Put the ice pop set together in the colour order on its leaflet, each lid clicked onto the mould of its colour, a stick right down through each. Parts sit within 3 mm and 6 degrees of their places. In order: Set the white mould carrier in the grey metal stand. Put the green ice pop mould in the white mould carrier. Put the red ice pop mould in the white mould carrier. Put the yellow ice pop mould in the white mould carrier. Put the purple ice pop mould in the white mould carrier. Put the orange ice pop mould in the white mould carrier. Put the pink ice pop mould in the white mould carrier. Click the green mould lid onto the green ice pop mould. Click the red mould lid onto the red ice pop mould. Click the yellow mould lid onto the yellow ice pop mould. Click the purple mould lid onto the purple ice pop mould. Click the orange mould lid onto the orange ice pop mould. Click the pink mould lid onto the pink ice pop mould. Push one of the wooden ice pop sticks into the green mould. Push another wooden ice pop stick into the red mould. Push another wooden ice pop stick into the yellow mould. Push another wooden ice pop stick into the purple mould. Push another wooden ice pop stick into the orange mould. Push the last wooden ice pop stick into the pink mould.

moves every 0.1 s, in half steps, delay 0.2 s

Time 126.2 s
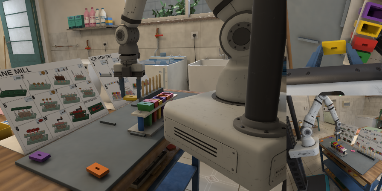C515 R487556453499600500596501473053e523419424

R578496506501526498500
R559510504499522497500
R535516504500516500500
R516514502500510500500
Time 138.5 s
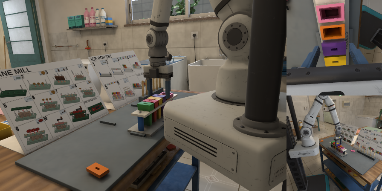C515 R513562464500600500585499448068e535418434

R467466433500506500500
R454478412
R450494404499504502500
R449504402499504502500
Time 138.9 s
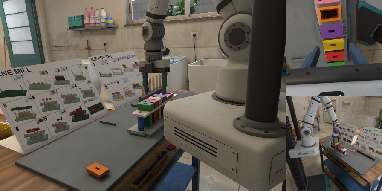C515 R507555453500600500584500446068e536413425

R448510399499504502500
R449516397498504499500
R448520399498504499500
R447522401
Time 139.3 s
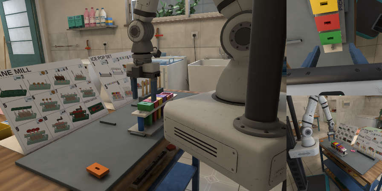C515 R497556432500600501582500443068e531412414

R450522400497504501500
R450524400
R449528402499504502500
R449530402499504502500
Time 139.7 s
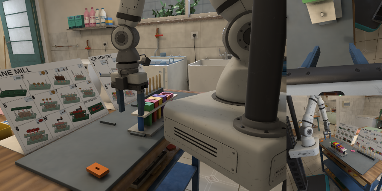C515 R486560410501600500581499441068e521414404

R449530402497504501500
R450532404497504501500
R451534407497504501500
R458534418
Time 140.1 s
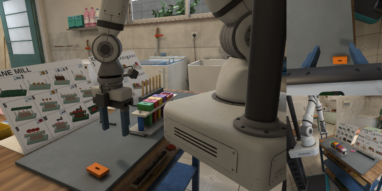C515 R476566390501600500579500439068e510420392

R464530434499504502500
R477524456
R486518475
R494510489498502499500
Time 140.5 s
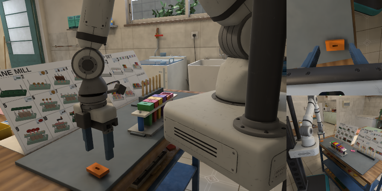C515 R467573373500600501577500437068e501427381

hold
hold
hold
R500510504
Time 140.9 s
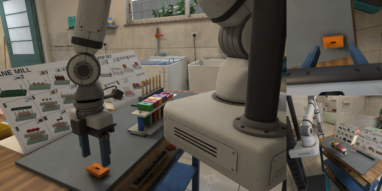C515 R466575371501600500577499436068e499429378

R501522507
R500532504
R499532502
R500526500
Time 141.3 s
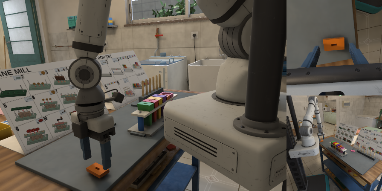C515 R466578372501600500577499436068e497431379

R502516501
R500506500
hold
R500500500500500500476
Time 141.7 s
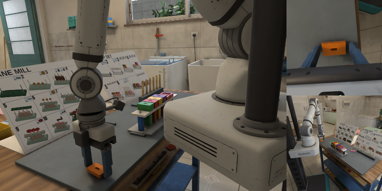C515 R467583372501600500577499436068e493435378

hold
hold
hold
hold
hold
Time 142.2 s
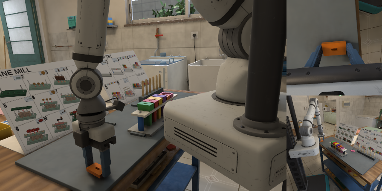C515 R466583372501600500577499436054e493435378

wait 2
R502484501
R504466506500498500500
R513446527
R525434549500498500500
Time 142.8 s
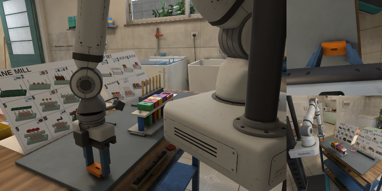C515 R467582372501600500577499436053e494434378

R537436569500496500500
R544446583500496500500
R547456590500496500500
R550464596503496499500
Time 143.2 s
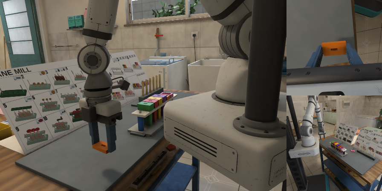C515 R471569382500600499578500438053e505424386

R552470596503496499500
R550472596
R551476598501496498500
R553480599
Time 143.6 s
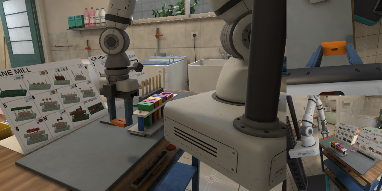C515 R482561402500600499580500440053e517416398

R551482598503496499500
R551484598
R553486599503498499500
R552488601503496499500
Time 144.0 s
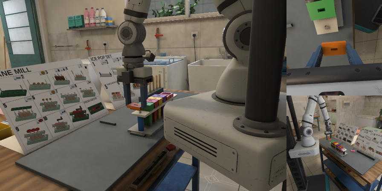C515 R492556423500600499582500442053e527412408

R552490601
R552492601501496498500
R552496601501496498500
R551500598501496498500
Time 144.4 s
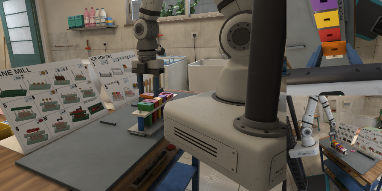C515 R504553444500600499583500444053e536411417

R544506587503496499500
R536508571503496499500
R524512548
R513512527501498498500
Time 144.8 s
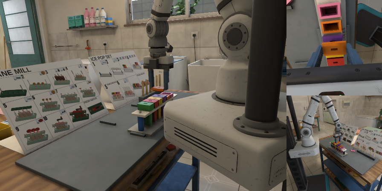C515 R514553464500600499585500447053e541413427

R506508511
hold
hold
hold
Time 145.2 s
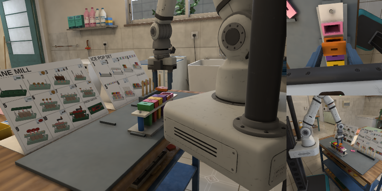C515 R517555471500600499585499448053e541415433

R499510502
R499522502
R499528502
R499528502
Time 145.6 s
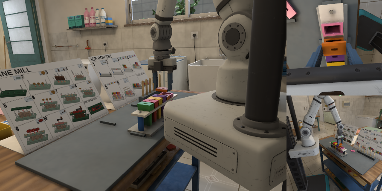C515 R517557471500600500585499448053e541416433

R500524500
R500520500
R500516500
R500516500
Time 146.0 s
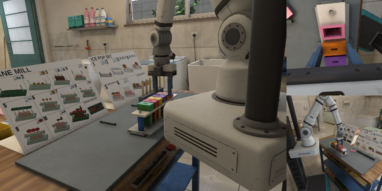C515 R517562472501600500585499448053e538419438

R500518500
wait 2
R500510500
R500502500500500500515
hold
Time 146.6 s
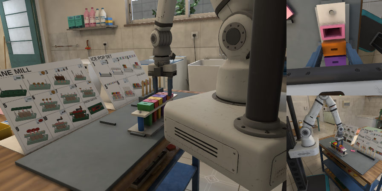C515 R517562472500600500585500448053e538419438

R500500500
hold
hold
hold
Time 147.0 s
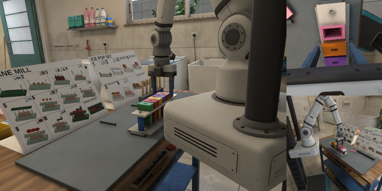C515 R517562472500600500585500448068e538419438

R500488500500502500500
R498474504500508500500
R495464513500518500500
R488464523500528500500
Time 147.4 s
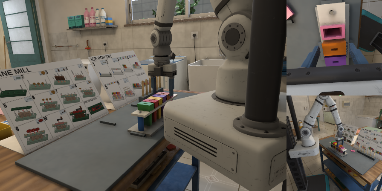C515 R517561472500600500585500448068e538418437

R483474536500534500500
R480488544500536500500
R477502551500536500500
R476510555500536500500
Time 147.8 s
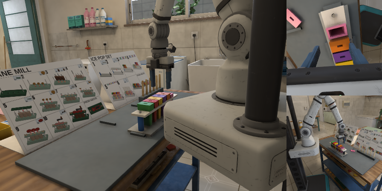C515 R515554477500600500574500433068e540416434

R477518556500536500500
R477524556500536500500
R475528557502536501500
R475532557502536501500
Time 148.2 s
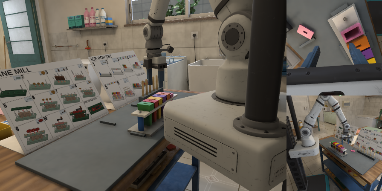C515 R510556488501600499553499415068e537421441

R476536555500536500500
R476538553500536500500
R478542549502536501500
R481542542502536501500
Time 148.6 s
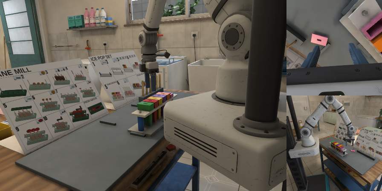C515 R504563500501600499528499404068e532430451

R485538531502530501500
R489530521502524501500
R495520511502516501500
R498514504500510500500
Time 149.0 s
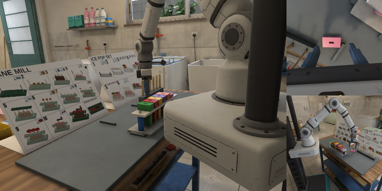C515 R500572509501600499502499400068e529440459

hold
hold
hold
hold
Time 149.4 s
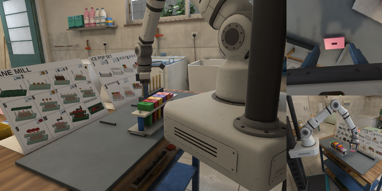C515 R499575511501600499493499400068e527443461

hold
R500510500
R501520498500502500500
R501528498
R500528500
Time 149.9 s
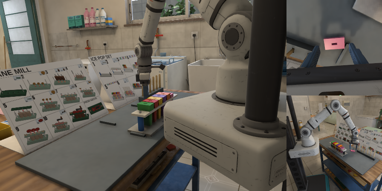C515 R499576511501600499493499400068e527443462

R500522500
R500514500
R500506500
hold
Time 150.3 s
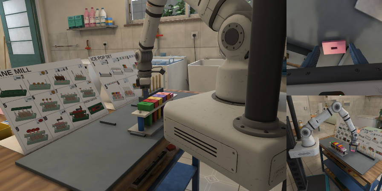C515 R499582511501600499493499400068e526447464

R501500498500500500476
hold
hold
hold
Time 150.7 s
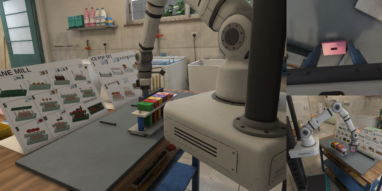C515 R500582511501600499493499400060e526448464

hold
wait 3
R500486500500498500500
R501468498500492500500
R506448490500482500500
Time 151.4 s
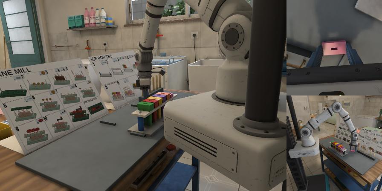C515 R499582511501600499493499400053e526448464

R515438480500472500500
R522436472500466500500
R525442465500464500500
R529450460500464500500
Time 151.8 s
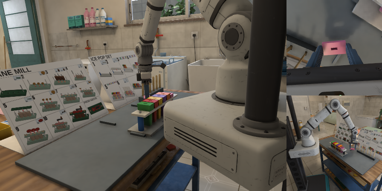C515 R501573508501600500505500400053e529440459

R531456456498464499500
R531462454498464499500
R531466454500464500500
R533470455500464500500
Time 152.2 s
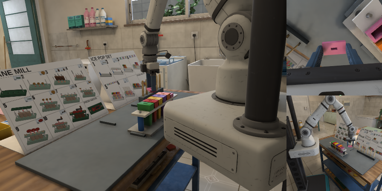C515 R507561500500600500532500405053e534429450

R533474455498464499500
R531480454498462499500
R529486456498462499500
R527490461500464500500
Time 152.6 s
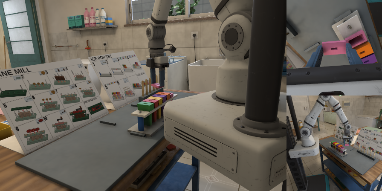C515 R514555490500600500557500418053e540421442

R524496467500466500500
R519502473500470500500
R514508482500476500500
R508510490499484497500
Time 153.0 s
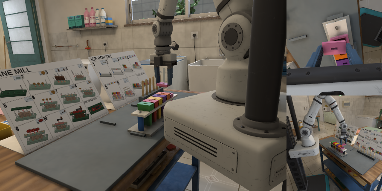C515 R520553482500600500577500436053e544416436

R503508497499490497500
R500504500500494500500
hold
hold
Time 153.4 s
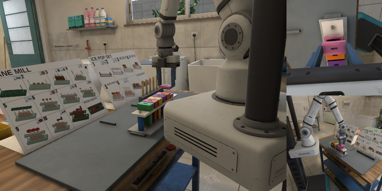C515 R522554479501600499585499447053e544416436

hold
R500510500
R500522500500502500500
R499528502
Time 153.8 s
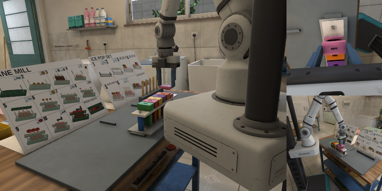C515 R522554479500600500586500448053e544416436

R499528502
R500524500
R501518498
R501516498
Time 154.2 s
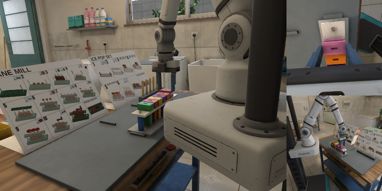C515 R522560480500600500585499448053e542419440

R500516500
R500518500
hold
hold
R500508500
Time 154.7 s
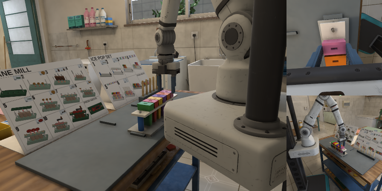C515 R522561480500600500585500448053e541420442

R500502500500500500515
hold
hold
hold
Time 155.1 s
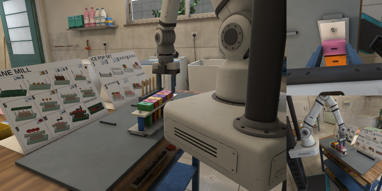C515 R522561480500600500585500448053e541420441

R500498500
hold
hold
hold
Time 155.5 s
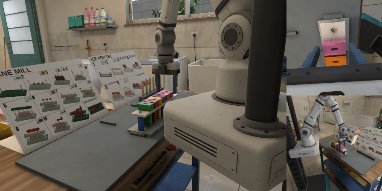C515 R522561480500600500585500448068e541420441

R500486500500496500500
R499472502500490500500
R494458509500480500500
R490452520500472500460
R484456530500466500460
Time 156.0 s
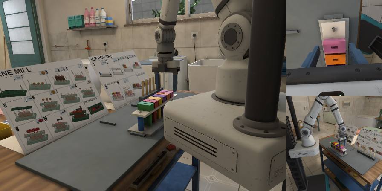C515 R522558480500600500587500451068e542418439

R481464536500462500460
R476472542500462500460
R475478546500462500465
R474486548500462500500
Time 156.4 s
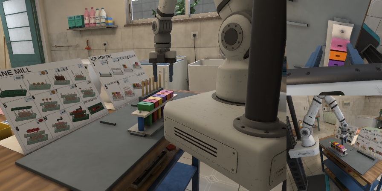C515 R519549485500600500596500474052e544416435

R475490550500462500500
R475494550501464498500
R473498551501464498500
R471500551500462500500
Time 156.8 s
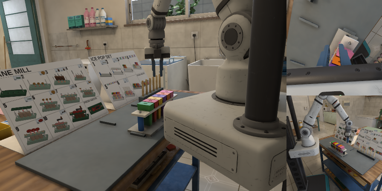C515 R513545496500600500600500502017e542419439

R473502551500462500500
R474504552500462500500
R473506551500462500500
R473508551502462501500
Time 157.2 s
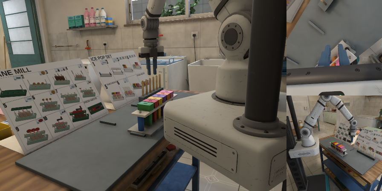C515 R507545507500600500595500530017e538424446

R473510550502464501500
R475512546500464500500
R476514544500462500500
R479516541500462500500
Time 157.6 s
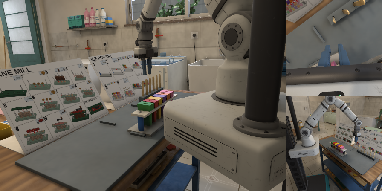C515 R501547518500600500583500556017e535431453

R481514536500464500500
R488514525500468500500
R491512518502474501500
R494508509502482501500
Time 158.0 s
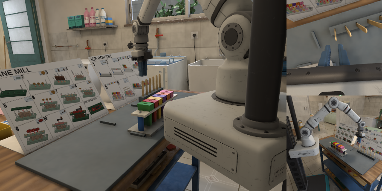C515 R496550527500600499564500577017e532438459

R498506504500490500500
R500502500500496500500
hold
hold
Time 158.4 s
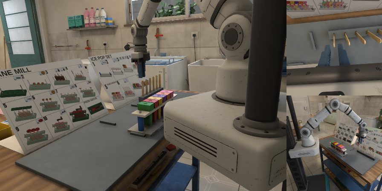C515 R495552529500600500552500585017e530441461

R500500500
R500502500
R501512498501500503500
R503526497504500506500
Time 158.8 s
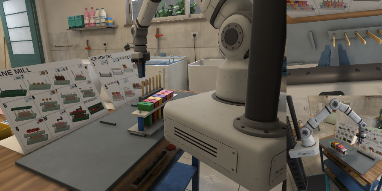C515 R495552529500600500552500585017e530441461

R503538497
R501540498
R500532500
R500520500
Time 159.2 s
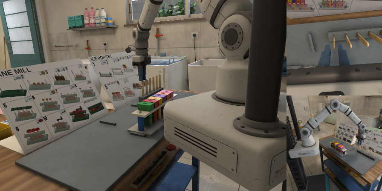C515 R495558529497600501552500585017e531442462

R500508500
hold
hold
R503500499500500500483
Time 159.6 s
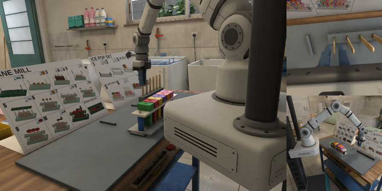C515 R495563529497600501552500585017e530445464

hold
hold
R500498500
hold
